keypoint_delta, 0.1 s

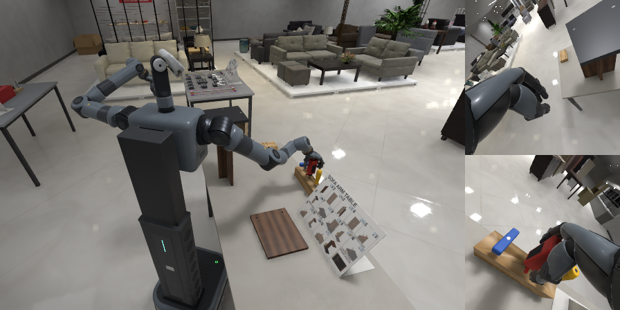R 490 907 1221, -1 100 -1, 96 1 26, 64, tips 17 7 123, 27 87 124, 6 87 124, -16 87 121. L -465 508 1435, 0 100 -1, -79 -1 -61, 10, tips 17 -34 123, 25 -60 125, 6 -60 125, -14 -61 121. Base. Camera 1799, -1 56 83, 100 1 0

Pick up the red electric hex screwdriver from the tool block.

R500501500495499500504499502t500500500i500500500m500500500r500499500 L500500500496500497503500503t500500500i500500500m500500500r499499500
